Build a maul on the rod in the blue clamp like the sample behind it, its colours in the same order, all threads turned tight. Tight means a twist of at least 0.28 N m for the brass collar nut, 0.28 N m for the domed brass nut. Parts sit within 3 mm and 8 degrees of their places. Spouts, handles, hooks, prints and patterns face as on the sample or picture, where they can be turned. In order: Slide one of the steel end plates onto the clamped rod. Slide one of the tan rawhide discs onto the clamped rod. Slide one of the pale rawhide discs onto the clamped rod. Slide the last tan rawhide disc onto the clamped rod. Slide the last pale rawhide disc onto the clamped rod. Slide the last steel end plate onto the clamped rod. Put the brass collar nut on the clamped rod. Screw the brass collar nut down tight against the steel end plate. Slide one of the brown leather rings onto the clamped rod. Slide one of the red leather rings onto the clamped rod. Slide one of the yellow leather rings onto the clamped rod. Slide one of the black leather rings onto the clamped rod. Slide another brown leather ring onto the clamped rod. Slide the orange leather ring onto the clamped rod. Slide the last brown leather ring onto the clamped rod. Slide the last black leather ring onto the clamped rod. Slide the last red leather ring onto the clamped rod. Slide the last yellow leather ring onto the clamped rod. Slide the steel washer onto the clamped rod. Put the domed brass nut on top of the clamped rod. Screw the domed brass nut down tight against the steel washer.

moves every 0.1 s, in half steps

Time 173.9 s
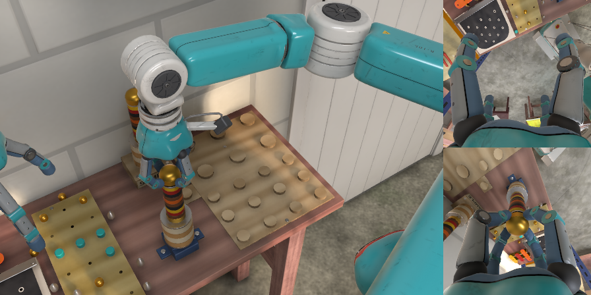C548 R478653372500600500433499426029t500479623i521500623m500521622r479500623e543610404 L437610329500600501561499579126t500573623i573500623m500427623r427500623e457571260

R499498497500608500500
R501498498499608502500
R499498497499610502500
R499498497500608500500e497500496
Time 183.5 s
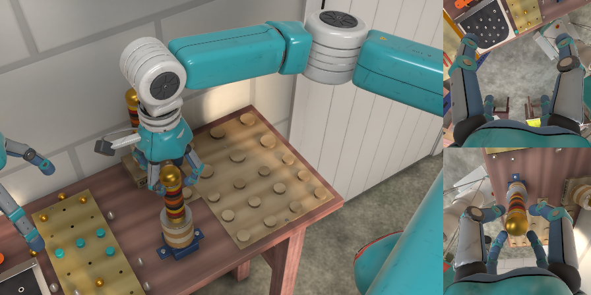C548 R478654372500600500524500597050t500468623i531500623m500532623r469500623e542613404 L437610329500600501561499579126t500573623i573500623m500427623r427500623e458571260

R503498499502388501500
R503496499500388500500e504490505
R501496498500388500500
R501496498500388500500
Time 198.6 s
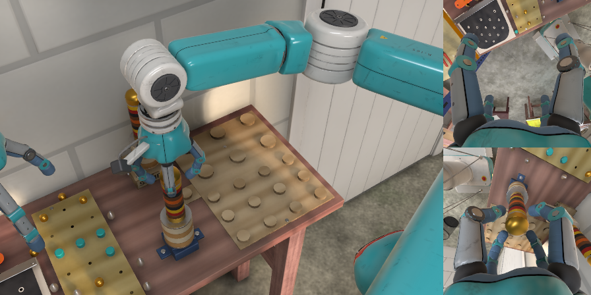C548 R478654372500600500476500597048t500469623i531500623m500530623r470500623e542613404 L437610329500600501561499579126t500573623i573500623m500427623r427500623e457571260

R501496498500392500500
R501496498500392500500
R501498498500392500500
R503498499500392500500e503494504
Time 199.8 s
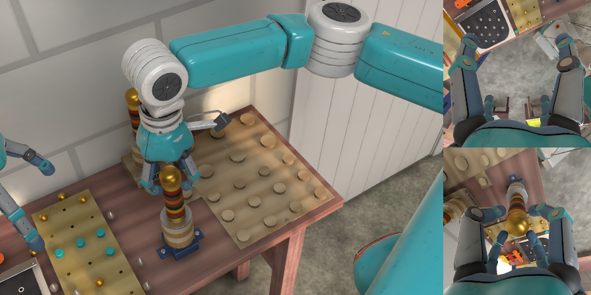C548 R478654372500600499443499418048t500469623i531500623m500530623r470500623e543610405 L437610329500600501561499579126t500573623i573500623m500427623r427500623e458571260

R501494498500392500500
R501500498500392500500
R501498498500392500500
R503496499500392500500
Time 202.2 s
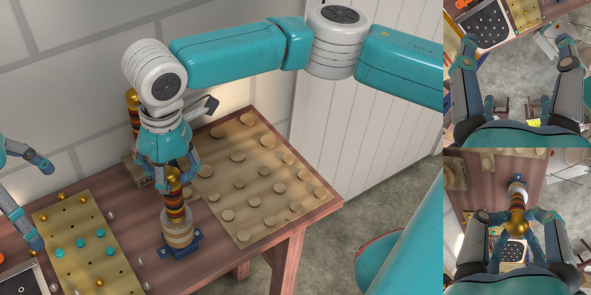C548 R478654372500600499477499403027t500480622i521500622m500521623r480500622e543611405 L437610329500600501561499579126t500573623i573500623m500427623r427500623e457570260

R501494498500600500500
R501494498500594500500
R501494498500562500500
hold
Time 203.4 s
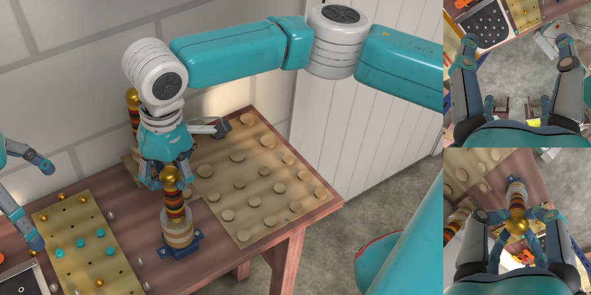C548 R478654372499600499429499430033t500477623i524500623m500523623r477500622e543611405 L437610329500600501561499579126t500573623i573500623m500427623r427500623e457571260

Rt500497500i503500500m500503500r497500500
Rt500492500i507500500m500508500r492500500
Rt500494500i507500500
hold
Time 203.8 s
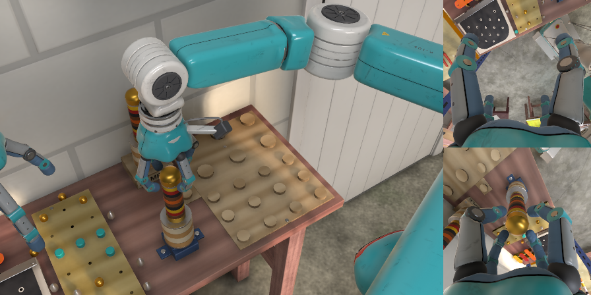C548 R478654372499600499428499431047t500470623i530500623m500530623r471500623e543611405 L437610329500600501561499579126t500573623i573500623m500427623r427500623e457571260

Rr497500501
R503496499t500495501i505500501m500504500r495500501
R504482497m500505500r495500501
R508466497i504500500r496500500
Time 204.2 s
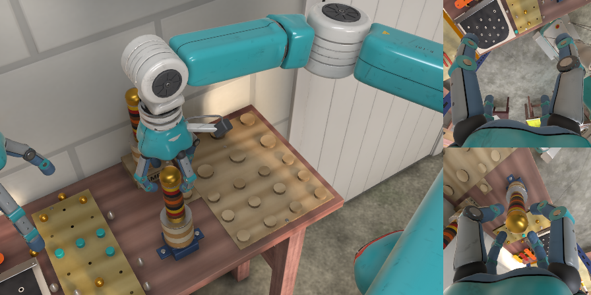C548 R478652372499600499428499431055t500466623i534500624m500534623r466500623e543610405 L437610329500600501561499579126t500573623i573500623m500427623r427500623e457571260

R521448495t500498500
R536436491e518456518
R552438486e527448527
R561448486e530450529
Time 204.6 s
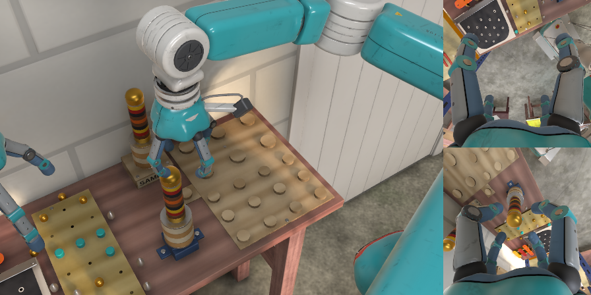C548 R487640370499600500428499431058t500464623i536500623m500536623r464500623e546602408 L437610329500600501561499579126t500573623i573500623m500427623r427500623e458571260

R551460488e527460523
R534472490e520472514
R517484493
R506492496
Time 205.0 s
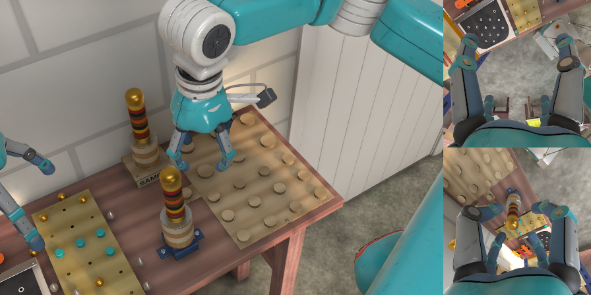C548 R493635369499600500428499431058t500464623i536500623m500536623r464500623e550596412 L437610329500600501561499579126t500573623i573500623m500427623r427500623e457570260

hold
hold
hold
hold
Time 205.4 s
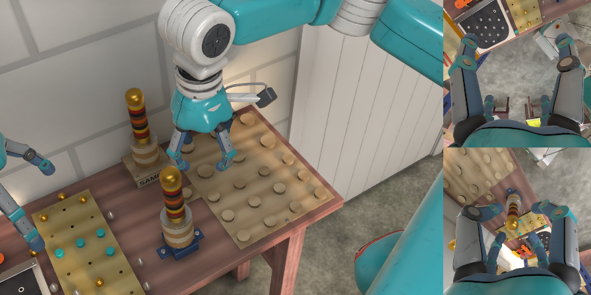C548 R493635369499600499428499431058t500464623i536500623m500536623r464500623e550596412 L437610329500600501561499579126t500573623i573500623m500427623r427500623e457571260

hold
hold
hold
hold
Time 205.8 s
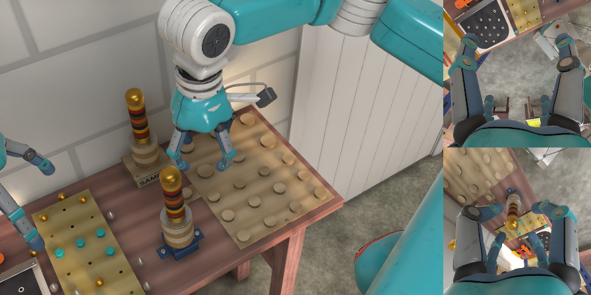C548 R493635369499600499428499431058t500464623i536500623m500536623r464500623e550596412 L437610329500600501561499579126t500573623i573500623m500427623r427500623e457571260

done
